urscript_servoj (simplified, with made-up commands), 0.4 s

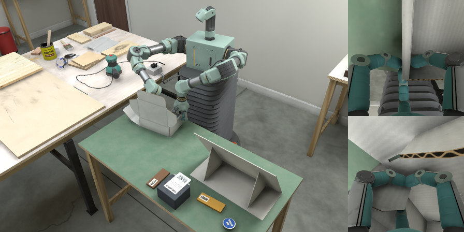R joints 100 24 -121 96 -123 72 117, 578 -137 6, 31 -6 -95, -47 86 -21, 2, tips 0 -7 127, 4 3 127, -13 -8 133. L joints 110 14 -124 104 -96 65 7, 470 38 39, 6 -4 -100, 53 -84 7, 15, tips 0 17 127, 12 -9 129, -9 -11 127. Torso joints 282. Base. Camera 1721 837 1236, -65 -44 -62, -53 85 -4
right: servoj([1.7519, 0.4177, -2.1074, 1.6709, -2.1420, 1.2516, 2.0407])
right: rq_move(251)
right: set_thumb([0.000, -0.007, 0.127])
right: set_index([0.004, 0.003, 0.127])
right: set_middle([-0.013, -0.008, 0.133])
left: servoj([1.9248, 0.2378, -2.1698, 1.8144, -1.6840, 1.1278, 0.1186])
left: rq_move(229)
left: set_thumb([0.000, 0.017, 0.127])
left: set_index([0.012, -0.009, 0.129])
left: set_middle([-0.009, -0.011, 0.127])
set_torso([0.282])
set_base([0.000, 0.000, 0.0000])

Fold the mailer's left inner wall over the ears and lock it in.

right: servoj([1.7261, 0.4135, -2.1150, 1.6488, -2.1339, 1.2463, 2.0364])
right: rq_move(233)
right: set_thumb([0.000, 0.004, 0.120])
right: set_index([-0.011, -0.006, 0.113])
right: set_middle([0.023, -0.014, 0.103])
left: servoj([1.9091, 0.2076, -2.1833, 1.7710, -1.6651, 1.1631, 0.1468])
left: rq_move(255)
left: set_thumb([0.000, 0.003, 0.121])
left: set_index([-0.009, 0.007, 0.112])
left: set_middle([0.009, -0.002, 0.116])
set_base([0.000, 0.000, 0.0001])
